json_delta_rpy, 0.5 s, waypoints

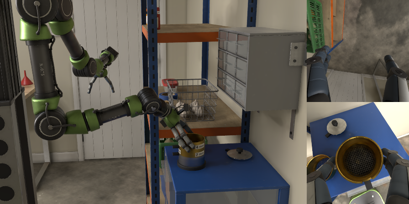R 584 -162 98, 60 -23 -76, -36 -93 0, 105, tips 0 -60 145, 12 62 147, -12 62 147. L 260 739 106, 0 0 -100, -100 0 0, 126, tips 0 75 145, 12 -74 147, -12 -74 147. Base. Camera 253 -1324 578, 15 95 -26, 99 -16 -2

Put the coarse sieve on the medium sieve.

{"right": {"position": {"x": -0.9, "y": 0.1, "z": 25.4}, "rotation": {"roll": 0.3, "pitch": 0.5, "yaw": -0.5}, "grip": 0.98, "thumb": {"thumb_x": 0.0, "thumb_y": -11.0, "thumb_z": 0.0}, "index": {"index_x": 0.0, "index_y": 7.8, "index_z": 0.0}, "middle": {"middle_x": 0.0, "middle_y": 7.8, "middle_z": 0.0}}, "left": {"position": {"x": -0.2, "y": 0.1, "z": 0.0}, "rotation": {"roll": 0.1, "pitch": -0.1, "yaw": 0.0}}, "base": {"forward": 0.2, "left": 0.1, "turn_left": 0.0}}
